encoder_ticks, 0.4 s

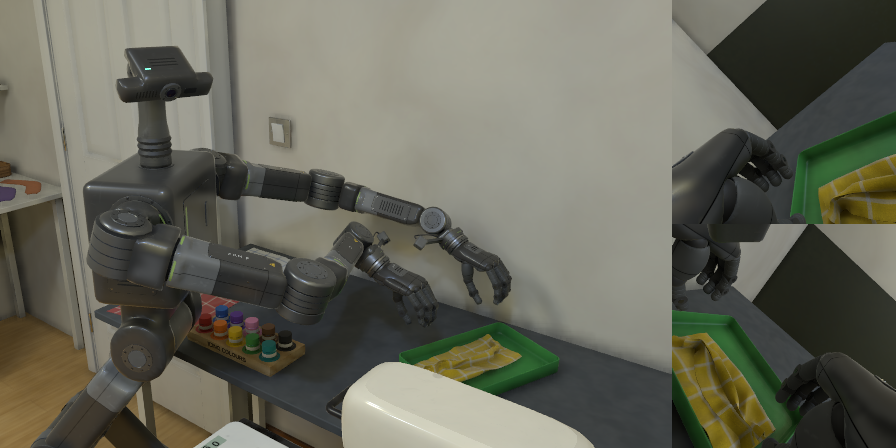R joints 72 -10 -90 72 18 -101 101, 529 104 127, 27 -12 -95, 88 -37 30, 37, tips 15 21 124, 21 72 125, 4 72 125, -13 73 121, -28 75 110. L joints 72 38 -78 59 104 -28 -32, 689 220 127, 29 -20 -94, -77 53 -35, 36, tips 15 -21 124, 21 -72 125, 4 -72 125, -12 -73 122, -27 -75 109. Torso joints 326. Base. Camera 512 -1208 831, -12 93 -35, 99 13 0
2866,1934,1027,2868,2250,897,3195,37,15,21,124,21,72,125,4,72,125,-13,73,121,-28,75,110,2863,2481,1162,2719,3232,1728,1682,36,15,-21,124,21,-72,125,4,-72,125,-12,-73,122,-27,-75,109,326,0,0,2048

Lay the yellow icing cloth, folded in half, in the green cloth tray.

2863,1961,1025,2915,2249,896,3193,36,15,21,124,21,72,125,4,72,125,-13,73,121,-28,75,110,2900,2475,1077,2737,3119,1773,1882,31,15,-24,124,21,-71,125,4,-71,125,-12,-72,122,-27,-73,109,326,0,0,2048
